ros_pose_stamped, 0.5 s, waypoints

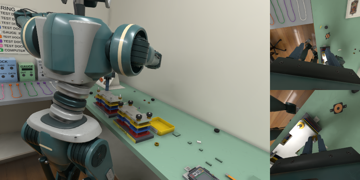R 407 89 933, 0 1 -100, 87 50 0, 18. L 400 308 1128, 1 1 -100, 64 -77 0, 72. Base. Camera -527 -470 1269, 89 35 -29, 39 -91 11
right_pose: {position: {x: 0.4069, y: 0.0886, z: 0.9330}, orientation: {x: -0.501, y: -0.865, z: -0.003, w: 0.001}}
right_gripper: {position: 0.0178}
left_pose: {position: {x: 0.3999, y: 0.3085, z: 1.1276}, orientation: {x: -0.941, y: -0.338, z: -0.005, w: 0.001}}
left_gripper: {position: 0.0725}
base: {forward: 0.0000, left: 0.0000, turn_left: 0.000}

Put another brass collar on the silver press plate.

right_pose: {position: {x: 0.4067, y: 0.0887, z: 0.9318}, orientation: {x: -0.503, y: -0.865, z: -0.003, w: 0.000}}
right_gripper: {position: 0.0322}
left_pose: {position: {x: 0.3999, y: 0.3087, z: 1.1277}, orientation: {x: -0.941, y: -0.338, z: -0.005, w: 0.001}}
